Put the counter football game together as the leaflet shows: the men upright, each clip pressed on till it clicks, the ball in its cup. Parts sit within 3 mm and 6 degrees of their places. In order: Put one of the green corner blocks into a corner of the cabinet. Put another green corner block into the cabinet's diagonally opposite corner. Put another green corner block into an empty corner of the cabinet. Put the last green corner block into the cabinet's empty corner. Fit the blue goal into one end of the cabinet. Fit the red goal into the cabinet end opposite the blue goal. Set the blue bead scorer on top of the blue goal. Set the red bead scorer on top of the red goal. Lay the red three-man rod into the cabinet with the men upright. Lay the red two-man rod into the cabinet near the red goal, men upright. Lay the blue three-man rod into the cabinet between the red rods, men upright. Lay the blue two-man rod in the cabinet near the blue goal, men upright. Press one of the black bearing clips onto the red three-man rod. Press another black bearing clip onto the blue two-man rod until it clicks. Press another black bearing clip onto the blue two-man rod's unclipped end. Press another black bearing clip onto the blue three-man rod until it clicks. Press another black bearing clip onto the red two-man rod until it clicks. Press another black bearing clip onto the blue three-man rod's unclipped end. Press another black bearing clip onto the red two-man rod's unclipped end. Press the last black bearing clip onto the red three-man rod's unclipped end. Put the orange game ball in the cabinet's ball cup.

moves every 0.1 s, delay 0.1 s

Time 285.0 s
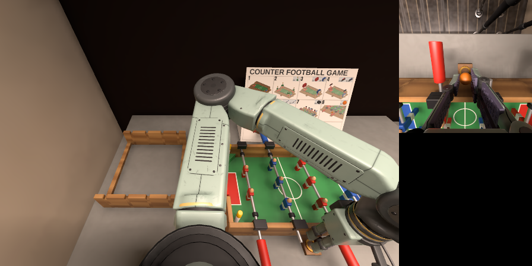C546 R574621277500600500400500500023e508561339 E500546

R501506500
R501512500
R501514500
R501513500e503510501
R500512500
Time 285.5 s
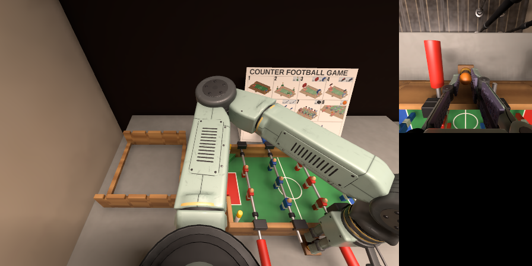C546 R574626277500600500400500500023e509562339 E500546

R500511500
R500507500
hold
hold
hold
R500500500500500500512
